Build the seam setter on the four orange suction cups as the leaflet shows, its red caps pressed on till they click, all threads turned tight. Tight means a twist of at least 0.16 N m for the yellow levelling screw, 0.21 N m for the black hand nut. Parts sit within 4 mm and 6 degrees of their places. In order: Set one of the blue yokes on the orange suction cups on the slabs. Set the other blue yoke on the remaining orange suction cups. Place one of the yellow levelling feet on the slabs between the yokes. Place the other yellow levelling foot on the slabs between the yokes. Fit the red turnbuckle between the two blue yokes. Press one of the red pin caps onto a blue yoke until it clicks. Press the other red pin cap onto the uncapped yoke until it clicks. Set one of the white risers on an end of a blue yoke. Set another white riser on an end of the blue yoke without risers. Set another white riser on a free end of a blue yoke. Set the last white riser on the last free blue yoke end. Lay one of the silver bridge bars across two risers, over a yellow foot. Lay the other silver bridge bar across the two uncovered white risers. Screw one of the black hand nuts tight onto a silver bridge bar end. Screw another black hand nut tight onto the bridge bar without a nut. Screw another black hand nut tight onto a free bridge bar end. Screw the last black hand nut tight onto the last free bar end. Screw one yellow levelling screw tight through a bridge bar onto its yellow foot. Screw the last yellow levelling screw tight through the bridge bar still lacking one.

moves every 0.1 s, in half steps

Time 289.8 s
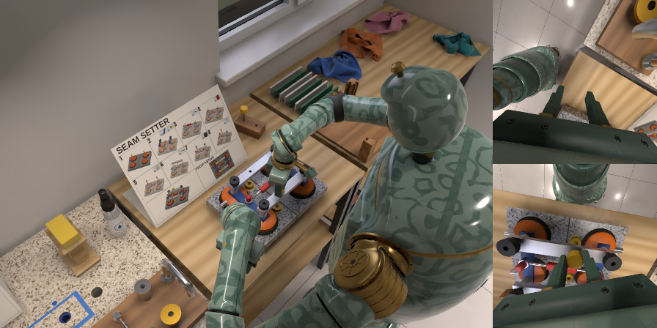C550 R529746429500600500458500409029e573709483 L499750369499600501412499547041e495710298

R498502500502602500500
R498502500502610500500
R498502500502612500500e493474511
R498502500502612500500
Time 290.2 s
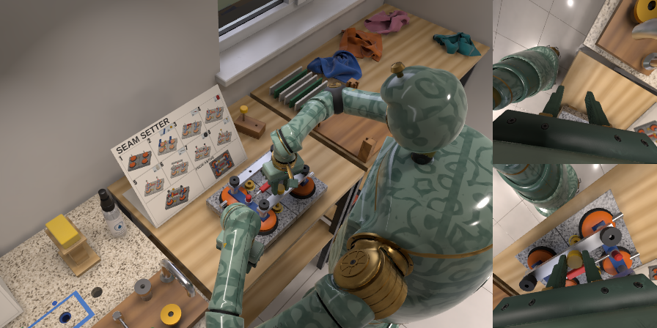C550 R529746428500600500406500466029e572703485 L499750369499600501412499547041e495710298

R498502500502612500500
R498502500502612500500e493474507
R498502500502612500500
R498502500502612500500
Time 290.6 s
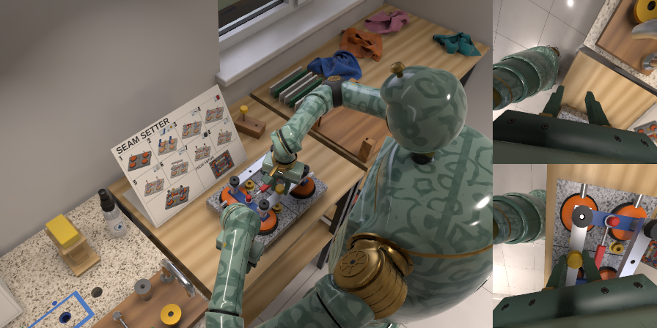C550 R529746428500600501411499546029e571697487 L499750369499600501412499547041e495710298

R498500500500612500500e495476507
R498500500500612500500
R498500500502614500500
R498500500502614500500e494476503
